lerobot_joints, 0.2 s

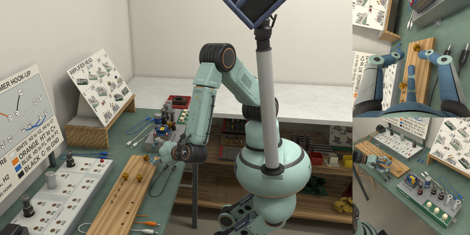R joints -63 34 119 -79 77 -23, 353 263 949, 76 -50 -41, -35 22 -91, 35, tips 0 -25 146, 22 13 146, -22 13 147. Torso joints 241. Base. Camera -87 1375 1668, 27 -86 -42, -96 -29 -1
{"j1.pos": -63.0, "j2.pos": 33.8, "j3.pos": 118.5, "j4.pos": -78.6, "j5.pos": 77.4, "j6.pos": -23.0, "grip.pos": 24, "thumb_x.pos": 0.0, "thumb_y.pos": -25.2, "thumb_z.pos": 146.4, "index_x.pos": 22.1, "index_y.pos": 12.8, "index_z.pos": 146.4, "middle_x.pos": -21.7, "middle_y.pos": 13.0, "middle_z.pos": 146.9, "t1.pos": 240.8, "forward.pos": 0.0, "left.pos": 0.0, "turn_left.pos": 0.0}

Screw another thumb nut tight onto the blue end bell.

{"j1.pos": -59.9, "j2.pos": 27.2, "j3.pos": 119.0, "j4.pos": -73.3, "j5.pos": 66.7, "j6.pos": -31.8, "grip.pos": 19, "thumb_x.pos": 0.0, "thumb_y.pos": -24.2, "thumb_z.pos": 146.3, "index_x.pos": 20.2, "index_y.pos": 11.8, "index_z.pos": 146.4, "middle_x.pos": -18.7, "middle_y.pos": 11.0, "middle_z.pos": 145.9, "t1.pos": 240.9, "forward.pos": 0.1, "left.pos": -0.1, "turn_left.pos": 0.0}
